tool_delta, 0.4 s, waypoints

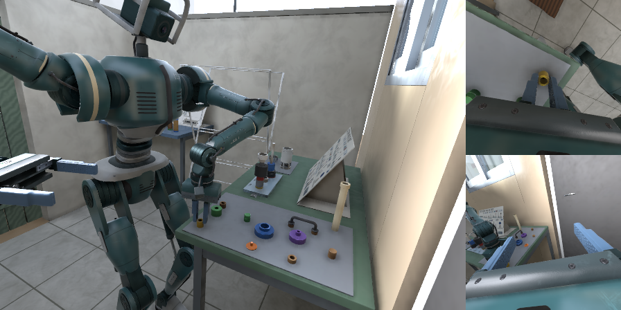R -270 194 379, 100 4 0, 0 0 -100, 110. L -73 428 644, -1 100 0, -98 -1 20, 21. Base. Camera 458, 2 31 95, 100 -7 0

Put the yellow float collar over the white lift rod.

R500500500 L497500490500500500481 B500500500
